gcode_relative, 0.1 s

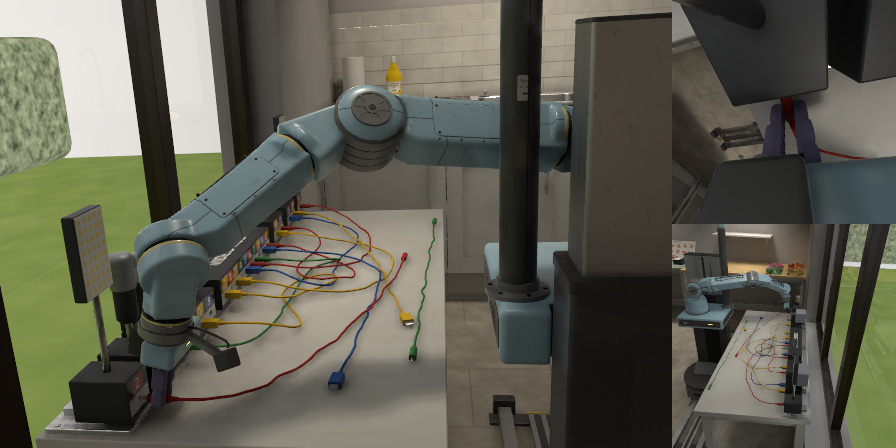R -232 659 37, 0 21 -98, 100 -1 0, 10. Base. Camera -973 291 469, 95 15 -26, 14 -99 -6

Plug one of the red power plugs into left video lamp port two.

G91 G1 X0.1 Y3.2 Z-0.1 A0.0 B0.0 C0.0 S0.0
